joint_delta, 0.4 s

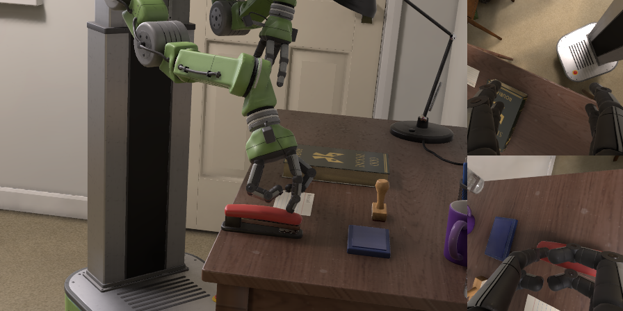R joints -2 33 8 54 159 72 -73, 754 -180 55, 56 0 -83, -47 -82 -32, 0, tips 1 0 147, 18 11 108, -18 11 108, -18 -11 108. L joints -6 -58 70 111 129 158 101, 299 106 171, 8 -29 -95, -90 39 -19, 126, tips 18 74 147, 18 -74 147, -18 -74 147, -18 74 147. Torso joints 691. Camera 1747 -1053 571, -76 57 -31, 58 81 6

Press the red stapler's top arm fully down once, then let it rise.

R500506498490497508498500t499500501i500500500m500500499r500500499 L500499506495498503498500 T499
